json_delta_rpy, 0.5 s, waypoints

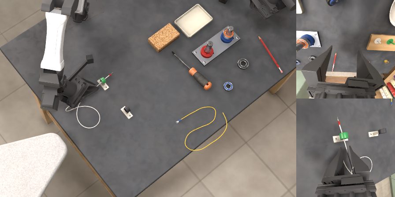R 363 -401 35, 29 54 -79, 90 12 42, 22. L 397 296 106, -1 0 -100, 2 100 0, 75. Camera 966 -683 1693, -26 24 -93, 52 85 7

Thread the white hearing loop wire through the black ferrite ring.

{"right": {"position": {"x": 0.2, "y": 5.0, "z": -0.6}, "rotation": {"roll": 0.2, "pitch": 0.3, "yaw": 0.6}}}
